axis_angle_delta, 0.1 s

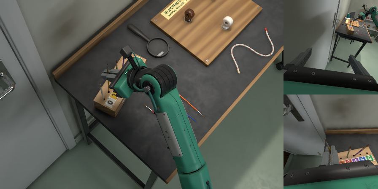R 391 -640 183, 76 16 -64, 20 -98 0, 4. L 471 102 254, 25 -90 -35, -97 -26 -3, 110. Camera 48 -333 1083, 23 -34 -91, -74 -67 6

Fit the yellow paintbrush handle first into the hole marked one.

right position: 0.1 0.0 -0.9; gripper: 0.0
left position: 0.0 0.0 0.0; rotation: -0.76 -0.64 0.13 0.1
